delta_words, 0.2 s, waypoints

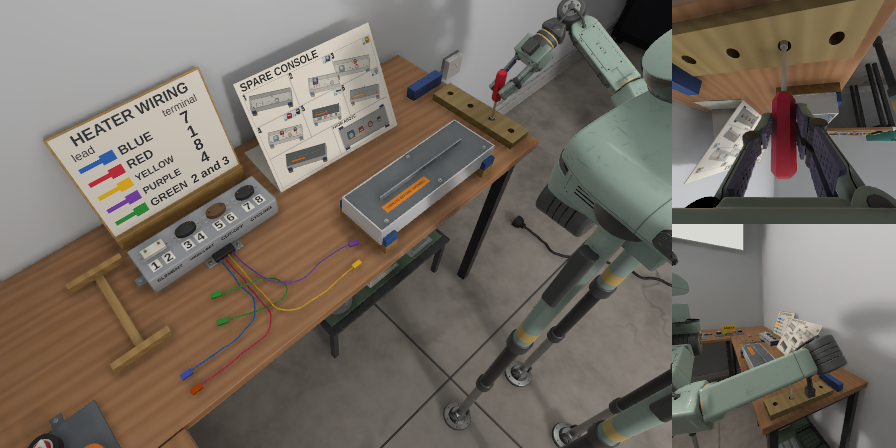R 441 822 1057, -66 63 -40, 52 0 -86, 29. Base. Camera 960, -2 81 59, 100 2 0

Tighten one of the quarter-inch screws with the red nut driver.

R right 4 up 2 away 2 tipaway 6 tipright 10 close 29 B500500500
